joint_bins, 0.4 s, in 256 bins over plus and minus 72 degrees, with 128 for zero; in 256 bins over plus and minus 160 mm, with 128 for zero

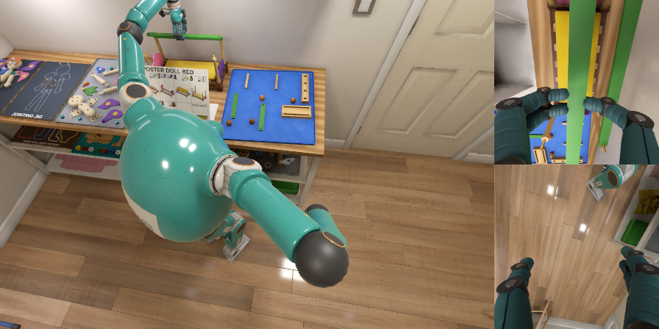R joints 65 134 -113 144 69 -36 -22, 112 -456 64, 0 1 -100, 64 77 1, 126, tips 0 -75 146, 12 74 147, -12 74 147. L joints 89 79 -66 49 -86 99 22, 518 566 268, 1 -1 -100, 86 51 0, 18, tips 0 17 129, 12 -18 130, -12 -18 130. Torso joints 472. Base. Camera -184 -486 1024, 36 36 -86, 64 -77 -5

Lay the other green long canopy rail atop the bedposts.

128 128 128 128 128 128 128 255 128 128 128 128 128 128 128 128 128 128 128 128 128 128 128 128 7 128 128 128 128 128 128 128 128 128 128 129 127 129
